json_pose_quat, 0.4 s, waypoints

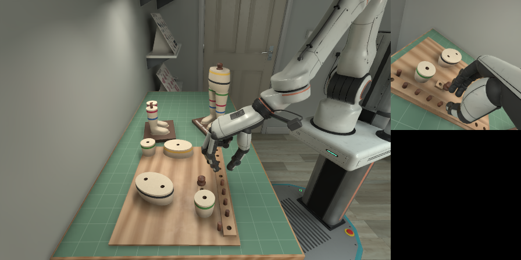R 640 59 93, 7 -3 -100, 90 -43 8, 23, tips 22 44 176, 33 88 178, 9 89 178, -14 57 94, -30 56 84. Base. Camera 910 465 492, -34 -80 -50, -92 39 1
{"arm": {"position": [0.640, 0.059, 0.093], "rotation": [0.033, 0.845, 0.533, 0.023], "gripper": 0.023, "thumb": [0.022, 0.044, 0.176], "index": [0.033, 0.088, 0.178], "middle": [0.009, 0.089, 0.178], "ring": [-0.014, 0.057, 0.094], "little": [-0.030, 0.056, 0.084]}, "base": [0.000, 0.000, 0.000]}

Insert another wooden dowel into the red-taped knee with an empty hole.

{"arm": {"position": [0.637, 0.066, 0.090], "rotation": [0.027, 0.843, 0.536, 0.021], "thumb": [0.022, 0.045, 0.176], "middle": [0.009, 0.088, 0.178], "ring": [-0.014, 0.057, 0.093]}}
